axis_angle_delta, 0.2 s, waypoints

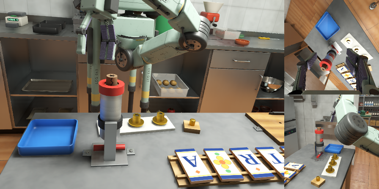R 619 -215 242, 31 -15 -94, -59 75 -31, 85. Camera 1184 -294 386, -85 33 -41, 32 94 9

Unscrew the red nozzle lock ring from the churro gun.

position: 7.6 1.8 1.9; rotation: 0.29 0.02 -0.96 26.0
